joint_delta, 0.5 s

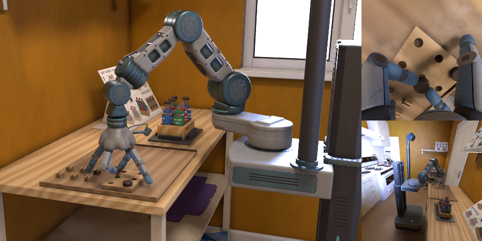R joints 24 -67 33 105 0 41 -40, 495 203 829, 0 0 -100, 11 99 0, 24, tips 0 -21 126, 108 0 151, 0 22 126, -107 0 151. Torso joints 570. Base. Camera -69 1365 1331, 29 -93 -25, -95 -30 1

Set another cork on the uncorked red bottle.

R559499353552501593480485t500502498i496500502m500496497r508500505 B500500500
